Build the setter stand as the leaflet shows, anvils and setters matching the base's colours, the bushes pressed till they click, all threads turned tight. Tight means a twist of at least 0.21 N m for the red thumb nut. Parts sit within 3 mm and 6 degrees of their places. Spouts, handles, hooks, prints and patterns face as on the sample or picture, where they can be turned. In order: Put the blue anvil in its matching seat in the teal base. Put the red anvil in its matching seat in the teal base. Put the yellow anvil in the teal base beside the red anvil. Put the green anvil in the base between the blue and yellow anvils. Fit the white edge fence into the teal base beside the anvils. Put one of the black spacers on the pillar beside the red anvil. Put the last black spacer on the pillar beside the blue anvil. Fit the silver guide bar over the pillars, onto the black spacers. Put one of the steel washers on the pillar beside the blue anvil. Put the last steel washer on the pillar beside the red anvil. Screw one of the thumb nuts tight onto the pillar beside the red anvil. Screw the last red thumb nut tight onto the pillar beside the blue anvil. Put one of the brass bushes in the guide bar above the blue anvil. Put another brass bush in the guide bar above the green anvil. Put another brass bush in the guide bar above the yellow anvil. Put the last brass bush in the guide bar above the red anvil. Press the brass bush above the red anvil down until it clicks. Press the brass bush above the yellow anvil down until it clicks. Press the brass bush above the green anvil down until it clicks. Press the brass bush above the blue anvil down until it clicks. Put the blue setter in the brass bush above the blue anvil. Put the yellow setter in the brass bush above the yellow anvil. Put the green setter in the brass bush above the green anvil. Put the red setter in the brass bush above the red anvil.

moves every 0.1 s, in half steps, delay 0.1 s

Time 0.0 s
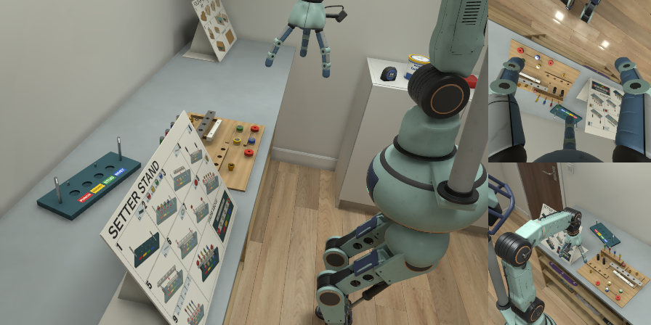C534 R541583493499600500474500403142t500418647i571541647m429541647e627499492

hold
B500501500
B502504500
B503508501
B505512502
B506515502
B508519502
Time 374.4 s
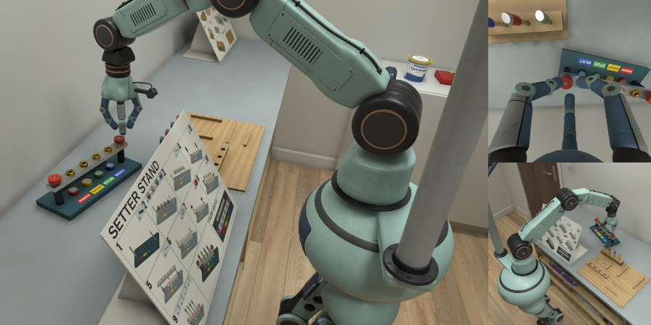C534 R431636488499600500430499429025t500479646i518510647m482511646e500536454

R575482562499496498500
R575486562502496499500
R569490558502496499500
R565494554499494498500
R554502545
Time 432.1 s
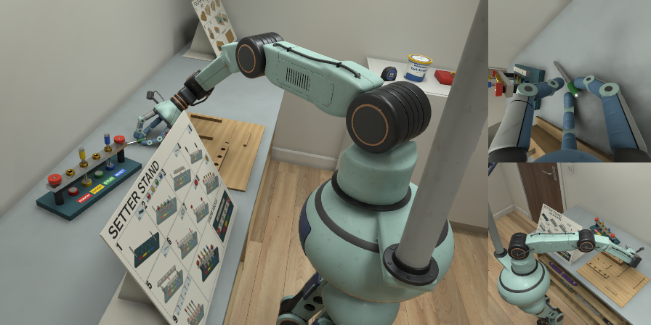C534 R434669525433560456550580532018t500483647i515507646m485507646e518582494

Rt500505497i494499497m506498497
Rt500507496i490497495m510496495
Ri490497495m510496495
hold
hold
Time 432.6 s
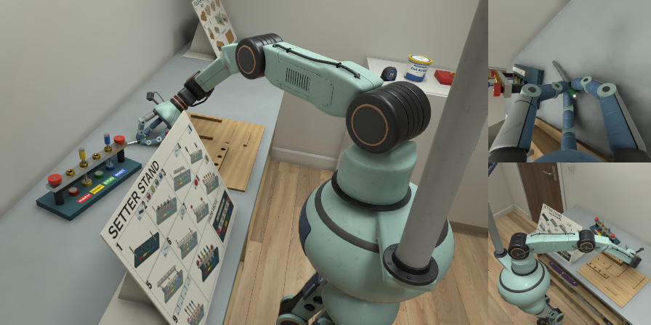C534 R433669525433560456550580532008t500490643i513504645m487504645e518582494

hold
hold
R500492500
R500482500
R500478500
R500482500i490498496m510498496
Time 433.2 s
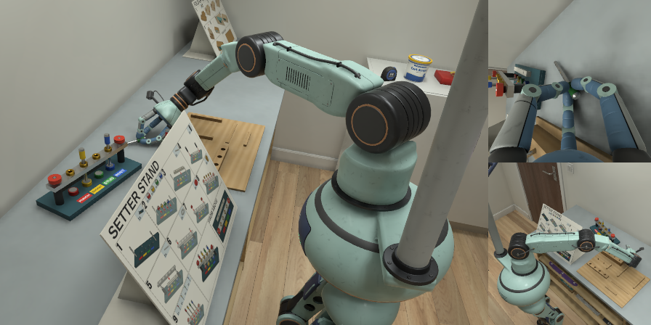C534 R433667524433560456550580532008t500491643i513504645m487504645e518581494

R500492500m510498495
R500496500
hold
Ri490497495m510499496
Rm509498496
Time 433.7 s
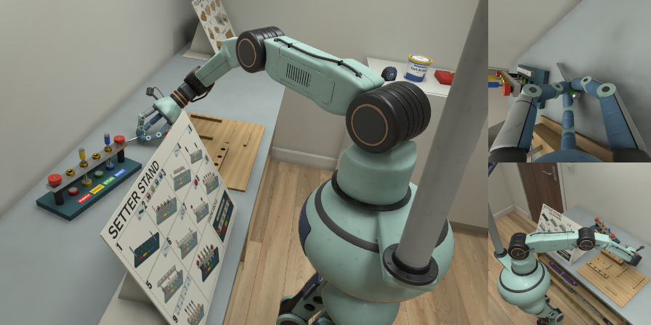C534 R433665524433560456550580532007t500491643i513504645m488504645e518578494

hold
R500498500503500501500
R497488499506498499500
R495476494514496498500
R489466485523494494500
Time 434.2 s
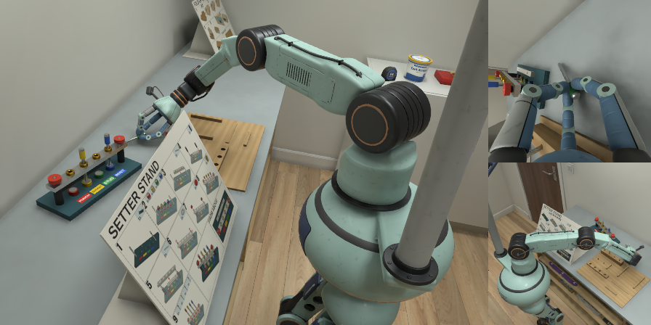C534 R433664524433561457550580534007t500492643i512504645m488504645e518576493

R483460477530490493500
R478460471532488492500
R477460469531488490500
R477460464531488490500
R476464463531488490500
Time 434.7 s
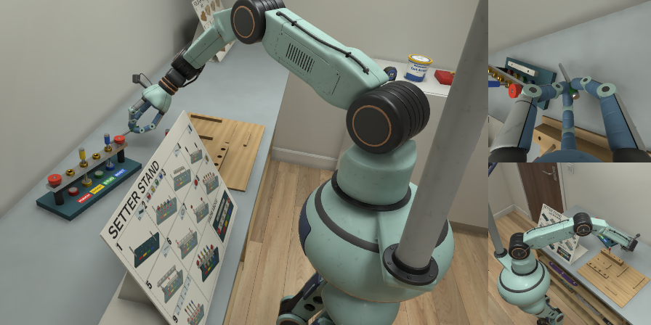C534 R429654519441574469551564558007t500492643i512504645m487504645e513556485

R478466462530486488500
R480466463529486487500
R480464461529486487500
R479466459527484487500
R481468460527484487500
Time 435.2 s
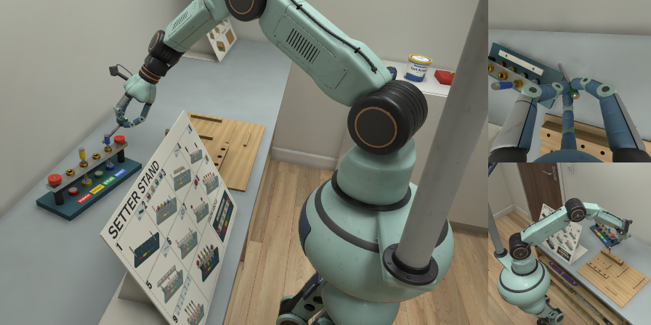C534 R423644509452587486547539579007t500492643i512504645m487504645e508541471

R483468459529486487500
R485466458526486486500
R486468456526484484500
R487470458526484484500
R487468458526484481500
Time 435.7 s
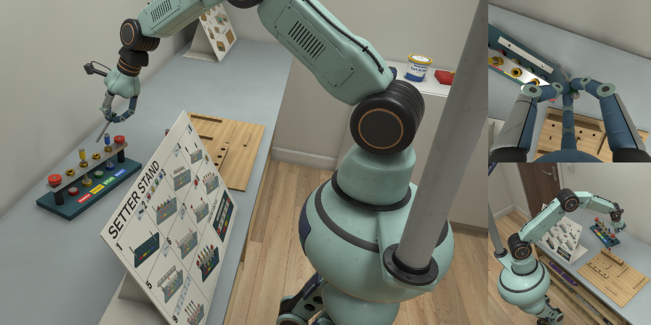C534 R418636497465593503538511592007t500492643i512504645m487504645e505532458

R489468457526484481500
R489470457525484482500
R492472453524482480500
R493472452524482480500
R493472452522484481500
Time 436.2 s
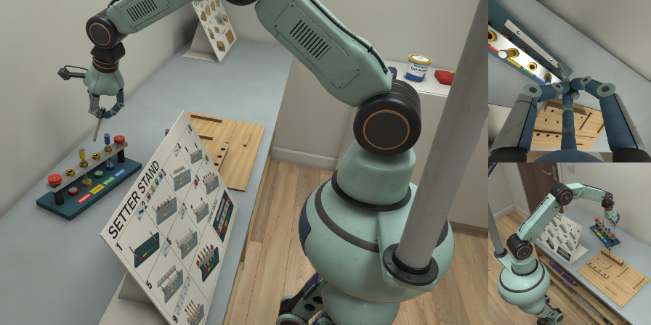C534 R416628487478595520524486596007t500492643i512504645m487504645e502528445

R495474452521484479500
R497478451520484477500
R498482453520486477500i491498496
R501496460516488482500
R503510468511492486500
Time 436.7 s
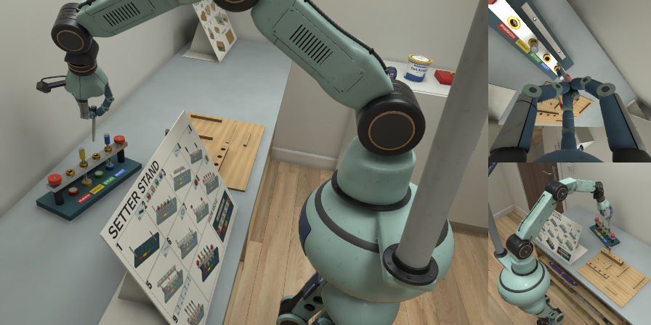C534 R415621472493592539502461592007t500492643i512504645m487504645e498529434

R501516482507496492500
R500518496
R500516500
R500512500
R500506500
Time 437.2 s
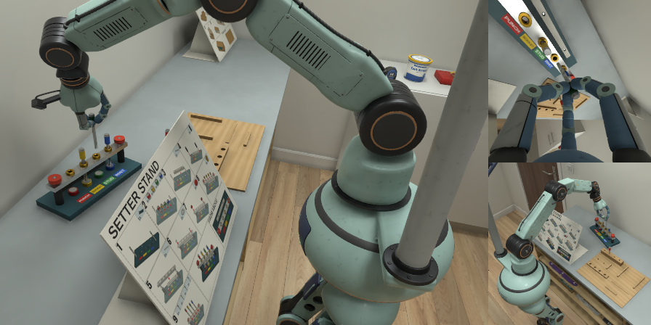C534 R415624468498590544495456590007t500492643i512503645m487504645e496532430

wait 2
R500500500
hold
Ri490499496
R500500500
hold
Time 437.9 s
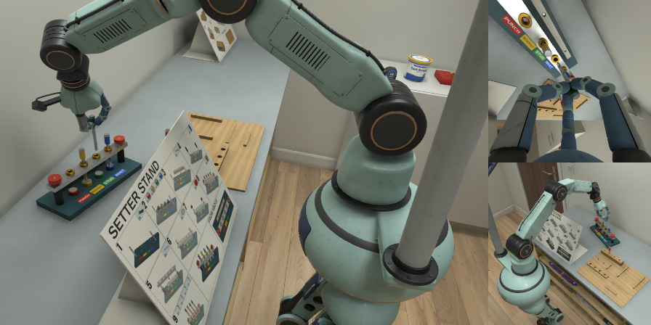C534 R415625468498590544495456590007t500492643i512504645m487504645e496533430

R500502500
R499506498498500501500
R498512496499500503500
R498514496499500503500
R501512497
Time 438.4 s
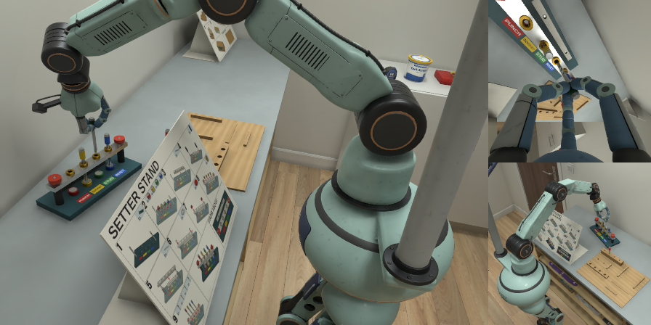C534 R415627467497590543496457590007t500492643i512504645m487504645e495533430

R502510499
R500506500
R500506500
R500506500
hold
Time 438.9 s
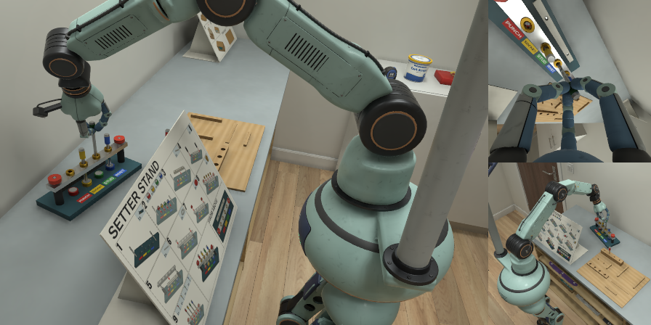C534 R415629467496590543496457590007t500492643i512504645m487504645e495534430

hold
hold
R500506500
R500516500
R500524500
R500528500
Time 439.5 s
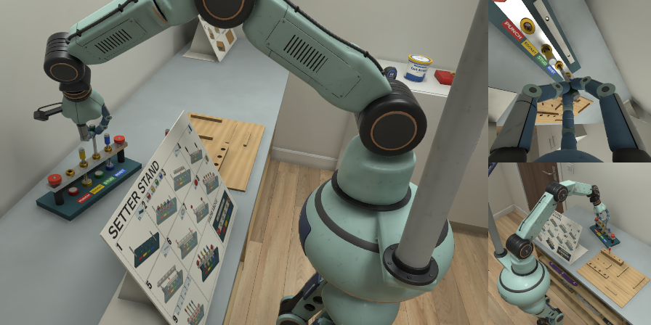C534 R415632467496590543496457590007t500492643i512504645m487504645e494535431

R500532500
R500534500
R500530500
R500524500
R500518500
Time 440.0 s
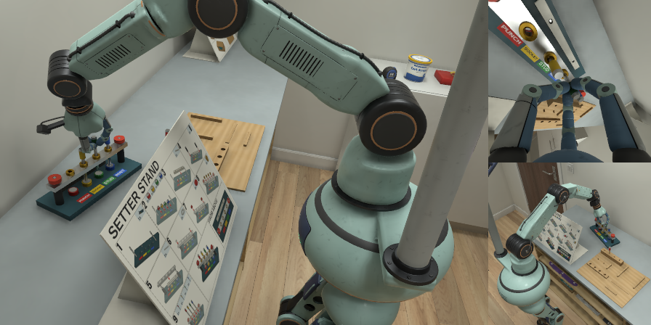C534 R415641467497590543496457590007t500492643i512504645m487504645e492539431

R500510500
R500504500
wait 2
Ri493499497m507499497
Ri497500499m502500499
Rt500499500i501501500m499501500
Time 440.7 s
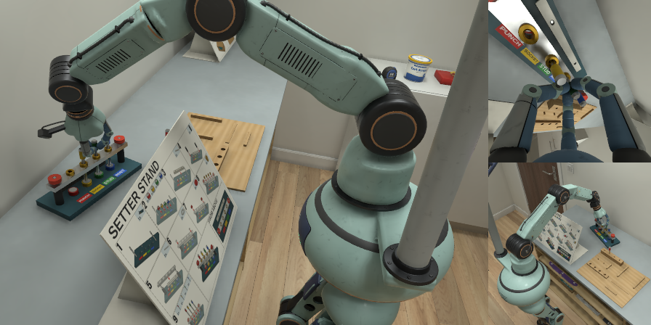C534 R415643467496590543496457590007t500492643i512504645m487504645e491541431

Rt500496500i503502500m497502500
Rt500495500i504502500m497502500
hold
Rt500496502i502503501m498502501
Rt500495503i501503501m499503501
Rt500494503i501503501m499504501
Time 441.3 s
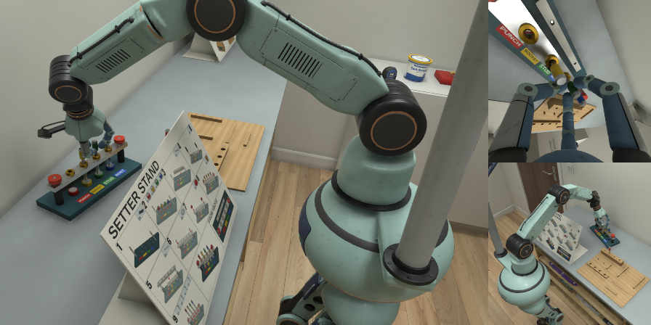C534 R415643467496590543496457590017t500486643i517506646m483506645e491541431

Ri501502501
R500498500t500497501
R500488500i501501500
R500476500m499501500
R502464499497494499500t500499500
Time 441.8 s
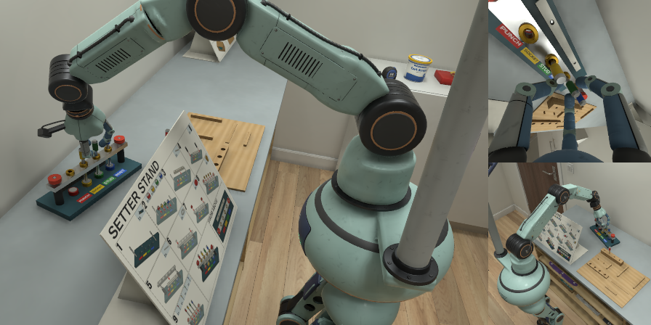C534 R415642467496590543496457590024t500480646i518509647m483510646e492540431

R503456503496488500500i500501500
R511460510493482499500
R524470518490478498500
R531478525490476498500
R532486527490474498500
